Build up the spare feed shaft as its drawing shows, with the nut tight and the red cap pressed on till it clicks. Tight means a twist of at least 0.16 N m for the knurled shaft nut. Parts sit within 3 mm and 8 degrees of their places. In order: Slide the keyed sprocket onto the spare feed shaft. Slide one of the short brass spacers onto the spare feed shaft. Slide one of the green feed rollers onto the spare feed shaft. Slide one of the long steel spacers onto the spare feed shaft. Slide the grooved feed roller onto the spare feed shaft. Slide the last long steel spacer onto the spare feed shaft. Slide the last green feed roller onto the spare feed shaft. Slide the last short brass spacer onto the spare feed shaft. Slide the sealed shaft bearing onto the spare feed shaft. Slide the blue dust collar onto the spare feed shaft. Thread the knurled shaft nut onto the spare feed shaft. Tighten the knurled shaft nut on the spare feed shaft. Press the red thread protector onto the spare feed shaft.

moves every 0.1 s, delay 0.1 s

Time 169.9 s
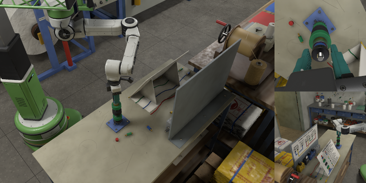C546 R469747485500600500453500588042e488681565

R500500500500445499500e500500499
R500500500500445500500
R500499500500446500500e500501500
R500499500500446500500
R500500500500445500500e500498499
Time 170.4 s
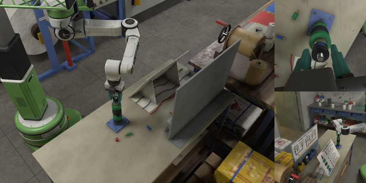C546 R469747485500600500401500511042e488682565

R499500500500445500500
R499499500500445500500
R500499500500446500500e500503501
R500500500500446500500
R500500500500445500500e500501500
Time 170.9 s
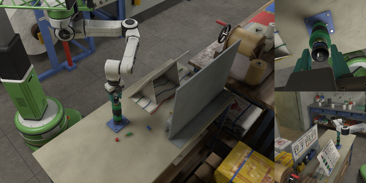C546 R469747485500600500436500423042e488683565

R499500500500445500500
R500500500500445500500
R500500500500446500500e500503501
R500500500500446500500
R500499500500445499500e500502500
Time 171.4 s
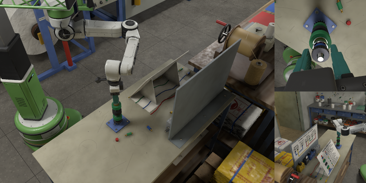C546 R469747485500600500528500404042e488684565

R500500500500445499500e500502500
R500499500500449500460
R499500500500465500460
R500500500500483500460
hold
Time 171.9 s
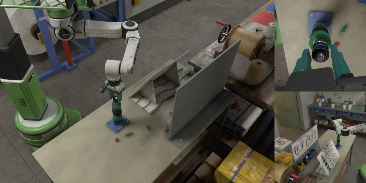C546 R469748485500600500588500453042e488686565

R500499500500499500462
hold
hold
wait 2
R500500500500523500500e501495502
R500500500500547500500
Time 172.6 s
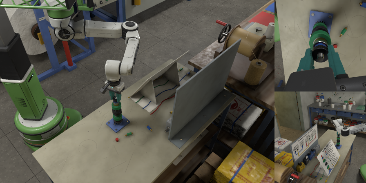C546 R469747485500600500588500452031e488685565

R500500500500558500500e500495499
R500500500500558500500
R500500500500558500500e500496500
R500500500500558500500
R499500500500559500500e500496499
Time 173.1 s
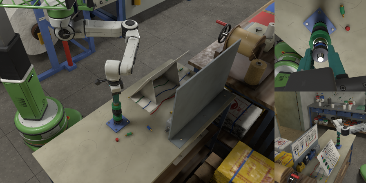C546 R469748485500600500506500400031e488683565

R499500500500559501500
R499500500501558500500e500497498
R500500500501558500500
R500500500500558500500e500495499
R500500501501559500500
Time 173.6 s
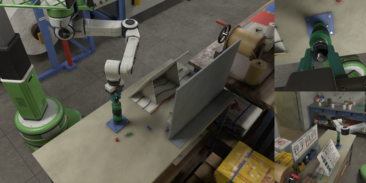C546 R469748485500600500417500444031e488682565

R500500501501559500500
R500500500501558500500e500497498
R500500500500558500500
R500500500500558500500
R500500501500558500500e500496500
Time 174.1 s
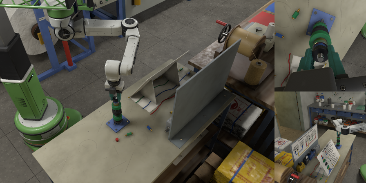C546 R469748485500600500410500544031e488682565

R500500500500559500500
R500500500501559500500
R500500500501558500500e501497499
R500500500500558500500
R500500500500559500500
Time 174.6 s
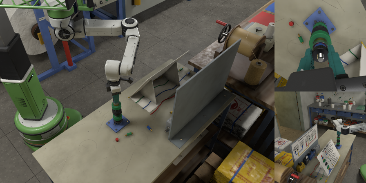C546 R469748485500600500492500600031e489680565

R500500500500559500500e500498499
R500500500500558500500
R500500500501558500500
R500500500500554500511e500498499
R500500500500535500500
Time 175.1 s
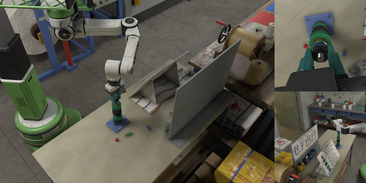C546 R469748485500600500582500557031e489680565

R500500500500514500500
R500500500500503500500
hold
hold
R500499500500496500500
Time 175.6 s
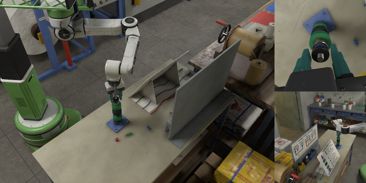C546 R469748485500600500593500538042e489679565

R500499500500477500500
R500499500500456500500e500500499
R500500500500445500500
R499500500500443500500e500500499
R499500500500442500500
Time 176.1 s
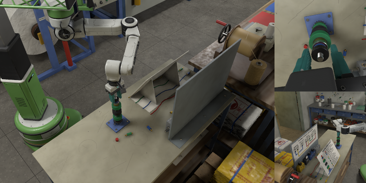C546 R469748485500600500554500584042e488680565

R500500500500442499500
R500500500500443500500e500501500
R500500500500443500500
R500499500500442500500e500498499
R500500500500442500500
